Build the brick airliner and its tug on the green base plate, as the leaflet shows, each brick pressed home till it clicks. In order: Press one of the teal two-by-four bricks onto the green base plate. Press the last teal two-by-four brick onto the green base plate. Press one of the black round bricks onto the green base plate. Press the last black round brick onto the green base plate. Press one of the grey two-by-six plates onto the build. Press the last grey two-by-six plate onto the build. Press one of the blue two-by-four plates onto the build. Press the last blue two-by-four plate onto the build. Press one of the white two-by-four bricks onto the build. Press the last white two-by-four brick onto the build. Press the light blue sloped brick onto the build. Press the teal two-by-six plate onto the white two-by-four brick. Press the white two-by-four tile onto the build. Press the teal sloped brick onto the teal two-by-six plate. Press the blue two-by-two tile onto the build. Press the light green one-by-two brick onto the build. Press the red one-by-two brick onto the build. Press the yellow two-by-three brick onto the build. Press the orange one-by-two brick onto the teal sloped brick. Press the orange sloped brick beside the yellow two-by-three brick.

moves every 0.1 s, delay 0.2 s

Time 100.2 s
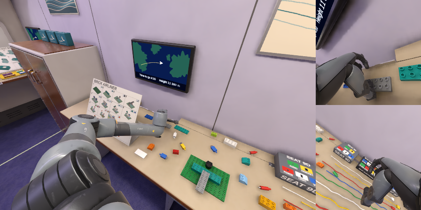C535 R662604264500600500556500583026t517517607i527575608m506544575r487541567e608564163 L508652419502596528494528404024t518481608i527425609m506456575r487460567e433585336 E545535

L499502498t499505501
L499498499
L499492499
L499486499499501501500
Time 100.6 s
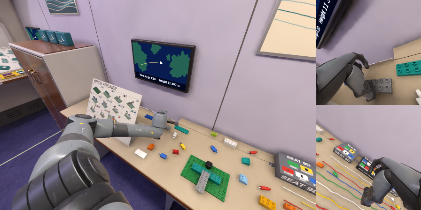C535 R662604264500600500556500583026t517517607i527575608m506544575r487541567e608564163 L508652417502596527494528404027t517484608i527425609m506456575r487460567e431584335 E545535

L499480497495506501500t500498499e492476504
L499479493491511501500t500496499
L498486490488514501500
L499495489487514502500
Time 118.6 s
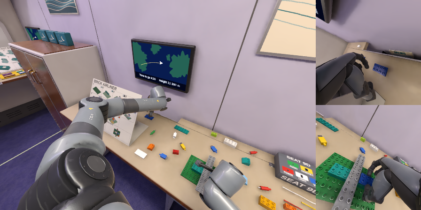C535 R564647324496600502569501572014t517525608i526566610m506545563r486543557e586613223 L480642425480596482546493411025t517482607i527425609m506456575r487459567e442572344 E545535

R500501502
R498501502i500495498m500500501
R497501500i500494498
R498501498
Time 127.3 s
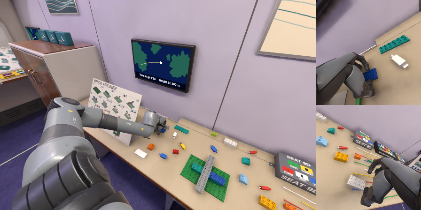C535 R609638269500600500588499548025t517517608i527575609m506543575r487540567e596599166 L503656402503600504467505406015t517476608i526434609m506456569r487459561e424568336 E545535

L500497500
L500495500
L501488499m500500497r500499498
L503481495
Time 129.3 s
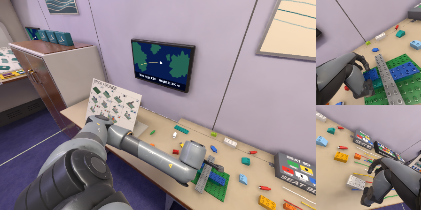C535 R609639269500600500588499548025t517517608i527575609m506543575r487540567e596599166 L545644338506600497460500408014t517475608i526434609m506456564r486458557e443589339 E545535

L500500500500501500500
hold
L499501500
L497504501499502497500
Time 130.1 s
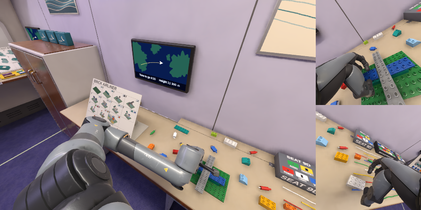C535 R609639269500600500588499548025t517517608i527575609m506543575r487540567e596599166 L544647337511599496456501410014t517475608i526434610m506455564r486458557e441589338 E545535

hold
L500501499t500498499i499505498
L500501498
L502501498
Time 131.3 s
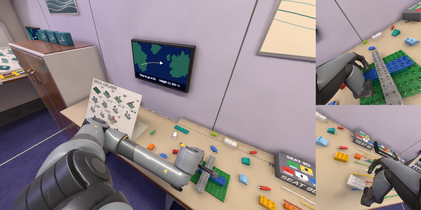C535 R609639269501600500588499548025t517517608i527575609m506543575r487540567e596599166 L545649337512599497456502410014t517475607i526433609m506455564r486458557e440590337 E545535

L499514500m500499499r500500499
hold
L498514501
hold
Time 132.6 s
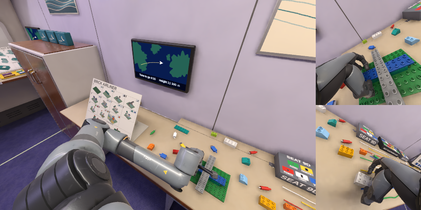C535 R608651272500600500589500545021t517520608i526572609m506543575r487540567e593604169 L545649337511599496456501410018t517477607i526431609m506455564r486458557e440591337 E545535

Rt500502500i499495500 Lt500503501i500496500m500501508r500501505
Rt500501500i500498500 Lm500500506r500501506
Rt501505498i500495497m500500499r500500499 Lm500500504r500501505
Rt501512496i499489494m500500497r500500497
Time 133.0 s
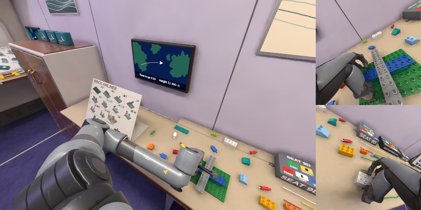C535 R608652272500600500589500545016t517523608i526567609m506543575r487540567e593604169 L545649337511599496456501410025t517482607i527425609m506456572r487459562e440591337 E545535

Rt502517493i499484491
Rt502516494i499485492m500500497r500500497
Rt503518493i499482491m500500497r500500497
Rm500500497r500500497
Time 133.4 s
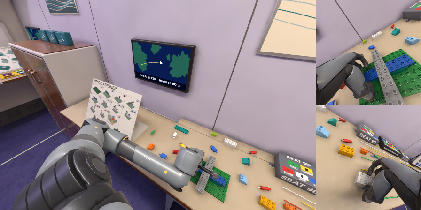C535 R608652272500600500589500545014t517524608i526566608m506544572r487540564e593604169 L545649337511599496456501410025t517482608i527425609m506456574r487460566e440591337 E545535

Rm500500497r500500497 L501498501
R500499500m500500497r500500497 L506489504e505494505
L513480509e511491509
R500498500m500500497r500501498 L524478516500502502500
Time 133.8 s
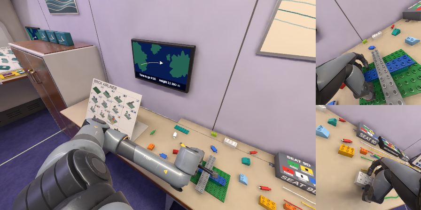C535 R608652272500600500589500545014t517524608i526566609m506544569r487540560e593604169 L545649337511599496456501410025t517482608i527425609m506456574r487460566e440591337 E545535

R500498500 L534481522499503503500
R501497500 L544487528499504504500
R501495501m500501498r500501499e504496501 L550492533500504505500
R504488506 L553495535500505505500
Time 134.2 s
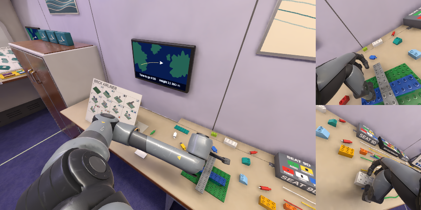C535 R608651272500600500589500545014t517524608i526566609m506544565r487541558e593604169 L557640345508600495453499412025t517482608i527425609m506456574r487460566e449588341 E545535

R504482513 L553496535500505505500e553493503
R493479528500498500500 L551497534500504504500e553490500
R478479540500496501500 L547497531500504503500
R464485539500495501500 L535498524
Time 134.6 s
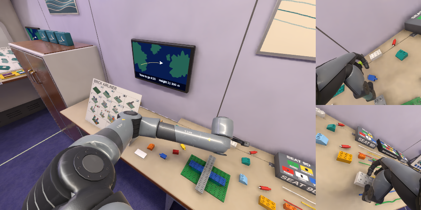C535 R609645276500600500589500545014t517524608i526566609m506545564r487542557e595603172 L579638360499600494447494415025t517482608i527425609m506456574r487460566e471587344 E545535

R455492533499493501500e498512540 L521498515501501500500
R455494532500492501500e497509540 L509499507
R458495535500492502500e495508542
R461496539500492502500e492506546 L500501500500500500500
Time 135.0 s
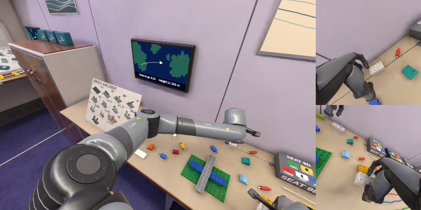C535 R592640292499600499585502553014t517524608i526566609m506545564r487542557e596609190 L592637369496600494445493417025t517482608i527425609m506456574r487460566e488584342 E545535

R462496543500492502500e490503548
R463496544500492501500e488500548
R463496543500493501500e486498547
R464498541500494501500e484496544
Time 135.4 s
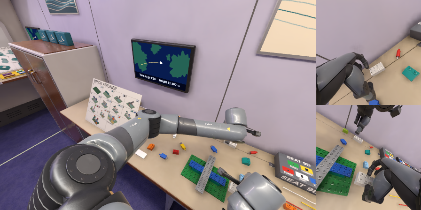C535 R575638309496600498578504563014t517524608i526566609m506545564r487542557e593612210 L593637369496600494445493417025t517482608i527425609m506456574r487460566e490583341 E545535

R468501537500496501500e483495538
R479505525500498501500
R490508512
R497506503 L500500499
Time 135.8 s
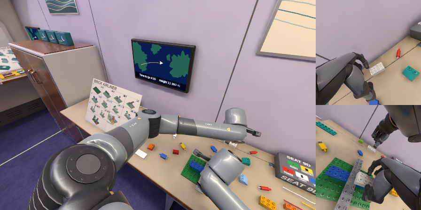C535 R560638326496600497573505569014t517524608i526566609m506545564r487542557e586610230 L593638369496600494445493417025t517482608i527425609m506456574r487460566e490584341 E545535

L500500499
hold
R500500500
R500501500
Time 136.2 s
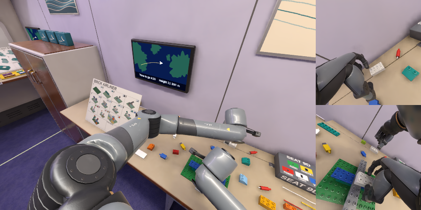C535 R558640328495600497572505569014t517524608i526566609m506545564r487542557e584610233 L592638369496600494445493417025t517482608i527425609m506456574r487460566e489584342 E545535

R500504500501502498500
R500507499501504497500
R500507499
R500506500500501499500
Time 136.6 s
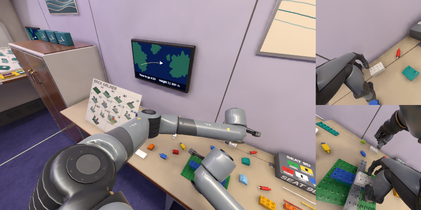C535 R558641328497600498574503567014t517524608i526566609m506545564r487542557e583610232 L592638369496600494445493417025t517482608i527425609m506456574r487460566e489584341 E545535

R500504501
hold
R499500499
R499500498
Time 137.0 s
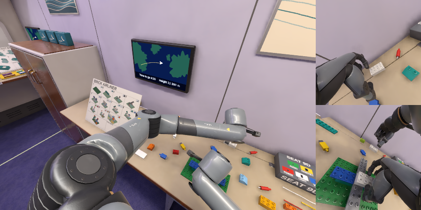C535 R559643328498600498575502566014t517524608i526566609m506545564r487542557e582611232 L592638369496600494445493417025t517482608i527425609m506456574r487460566e489584341 E545535

R500500498
R502501499
R502501501
R501501502
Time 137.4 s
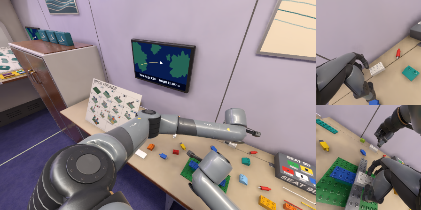C535 R558643327498600498575502566014t517524608i526566609m506545564r487542557e583611232 L593638369496600494445493417025t517482608i527425609m506456574r487460566e490584341 E545535

R500503501
R499506500
R499509499
R499513499
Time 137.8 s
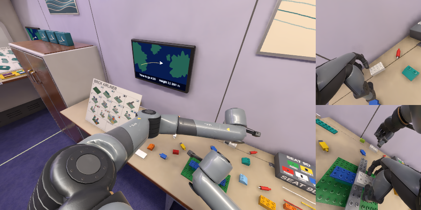C535 R559643328498600499575502566014t517524608i526566609m506545564r487542557e583611232 L593638369496600494445493417025t517482608i527425609m506456574r487460566e490584342 E545535

R500515499
R500516499
R500514499
R500513499
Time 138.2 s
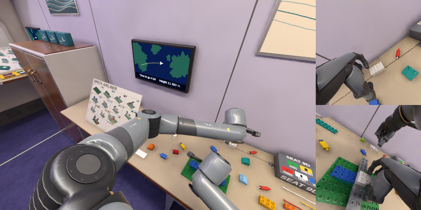C535 R559645328498600500575502566014t516525607i526567609m506545564r487542557e583612232 L593638370496600494445493417025t517482608i527425609m506456574r487460566e490584342 E545535

hold
hold
L508517505
L515532507
L511533505
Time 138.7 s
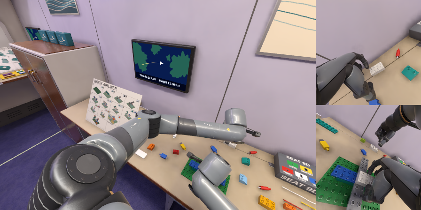C535 R559645328499600500575501566014t516525606i526567608m506545564r487542557e583612232 L593638370496600494445493417025t517482608i527425609m506456574r487460566e490584342 E545535

L505525503
L500518502
L500512502
L500509502
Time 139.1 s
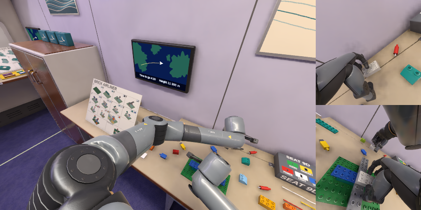C535 R559645328499600500575501566014t516525606i526567608m506545564r487542557e582612232 L596650371496600494444493417025t517482608i527425609m506456574r487460566e495588338 E545535

L500509502
hold
L499508501i500498503
Li500497503
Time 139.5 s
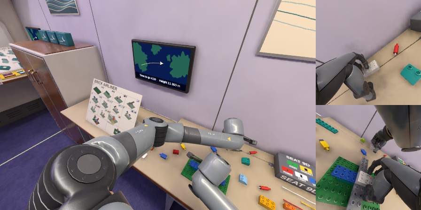C535 R559645329499600500575501566014t516525606i526567608m506545564r487542557e583612232 L597652372497600495444494417024t517482608i526427607m506456574r487460566e496589337 E545535

Li500496504
L498508500
L495506495
L492505490i500495504
L490506487
L490507487i500499503e489501504
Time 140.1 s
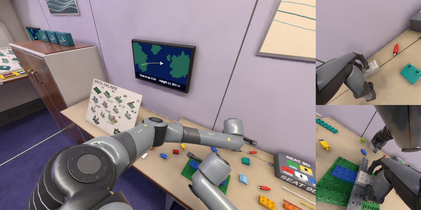C535 R559645329499600500575501566014t516525606i526567608m506545564r487542557e583612232 L596651371497600496444495417026t517482608i527424608m506456574r487460566e495589338 E545535

L493508492i500501502
L498508497i500501502
L500505499i500502501
R500511500t503513496i499485494r500501499 L500501500
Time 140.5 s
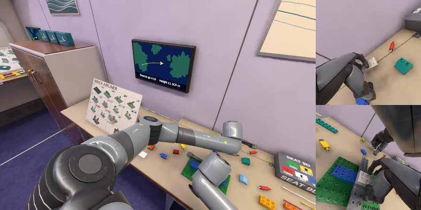C535 R559645329499600500575501566014t516525606i526567608m506545564r487542557e583612232 L593650366498600496445495417027t517483608i527422610m506456574r487460566e491590339 E545535

R500508500t501504499i500495498r500501500 L501495501i500502500
R500504499t500499500i500501500r500499500 L502488503500499501500
R501502499t500498500r500499501 L502479506502495499500i500501499
R501500500t500497500i500502500 L502475506504492498500i500500499
